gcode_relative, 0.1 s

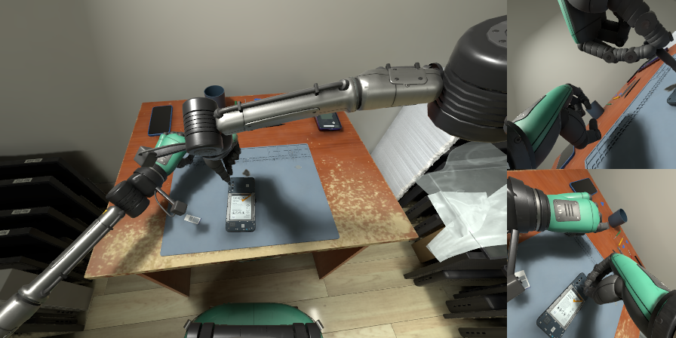R 441 68 850, -12 -23 -97, 95 25 -18, 0, tips 15 36 125, 21 47 122, 4 52 123, -9 33 67, -19 34 62. L 555 162 823, 74 -24 -63, -53 37 -76, 11, tips 17 -29 106, 18 -65 108, 7 -44 74, -10 -40 66, -21 -39 60. Base. Head 0 44. Camera 148 0 1258, 60 0 -80, 0 -100 0

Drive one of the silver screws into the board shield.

T1 G91 G1 X-0.8 Y-0.3 Z-0.1 A-0.2 B0.0 C11.9 S0.0
T2 G91 G1 X0.0 Y0.0 Z0.0 A0.0 B0.0 C0.0 S11.1
